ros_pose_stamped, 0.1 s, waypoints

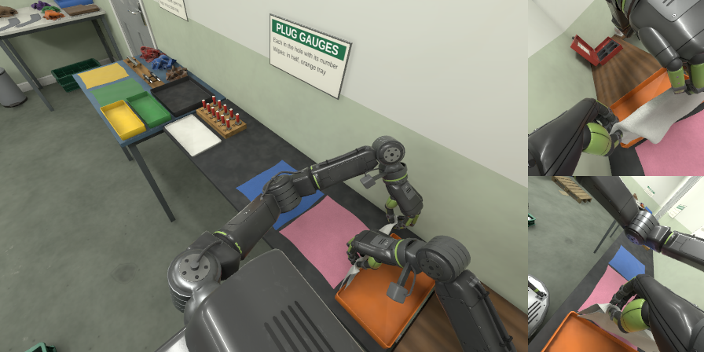R 388 43 159, 0 0 -100, -1 100 0, 0, tips 16 43 122, 21 57 125, 4 58 124, -13 54 121, -28 55 109. L 563 54 161, 0 1 -100, -1 100 1, 0, tips 16 -46 121, 21 -60 124, 4 -57 124, -13 -56 122, -28 -58 109. Base. Camera 44 0 794, 42 51 -75, 76 -64 -1
right_pose: {position: {x: 0.3875, y: 0.0427, z: 0.1593}, orientation: {x: -0.004, y: 1.000, z: 0.002, w: 0.002}}
right_gripper: {position: 0.0000}
right_thumb: {thumb_x: 0.0157, thumb_y: 0.0434, thumb_z: 0.1220}
right_index: {index_x: 0.0209, index_y: 0.0566, index_z: 0.1250}
right_middle: {middle_x: 0.0044, middle_y: 0.0583, middle_z: 0.1239}
right_ring: {ring_x: -0.0125, ring_y: 0.0539, ring_z: 0.1214}
right_little: {little_x: -0.0277, little_y: 0.0554, little_z: 0.1095}
left_pose: {position: {x: 0.5634, y: 0.0538, z: 0.1607}, orientation: {x: -0.005, y: 1.000, z: 0.004, w: 0.000}}
left_gripper: {position: 0.0000}
left_thumb: {thumb_x: 0.0163, thumb_y: -0.0464, thumb_z: 0.1208}
left_index: {index_x: 0.0210, index_y: -0.0597, index_z: 0.1243}
left_middle: {middle_x: 0.0037, middle_y: -0.0574, middle_z: 0.1239}
left_ring: {ring_x: -0.0126, ring_y: -0.0557, ring_z: 0.1217}
left_little: {little_x: -0.0276, little_y: -0.0576, little_z: 0.1091}
base: {forward: 0.0000, left: 0.0000, turn_left: 0.000}

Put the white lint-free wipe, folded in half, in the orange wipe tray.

right_pose: {position: {x: 0.3893, y: 0.0215, z: 0.1443}, orientation: {x: -0.004, y: 1.000, z: 0.004, w: -0.002}}
right_thumb: {thumb_x: 0.0168, thumb_y: 0.0520, thumb_z: 0.1188}
right_index: {index_x: 0.0208, index_y: 0.0489, index_z: 0.1225}
right_middle: {middle_x: 0.0037, middle_y: 0.0572, middle_z: 0.1232}
right_ring: {ring_x: -0.0125, ring_y: 0.0538, ring_z: 0.1214}
right_little: {little_x: -0.0275, little_y: 0.0569, little_z: 0.1095}
left_pose: {position: {x: 0.5652, y: 0.0326, z: 0.1457}, orientation: {x: -0.005, y: 1.000, z: 0.004, w: 0.000}}
left_thumb: {thumb_x: 0.0168, thumb_y: -0.0524, thumb_z: 0.1184}
left_index: {index_x: 0.0206, index_y: -0.0535, index_z: 0.1223}
left_middle: {middle_x: 0.0038, middle_y: -0.0562, middle_z: 0.1234}
left_ring: {ring_x: -0.0126, ring_y: -0.0556, ring_z: 0.1217}
left_little: {little_x: -0.0275, little_y: -0.0580, little_z: 0.1091}
base: {forward: 0.0000, left: -0.0007, turn_left: 0.000}
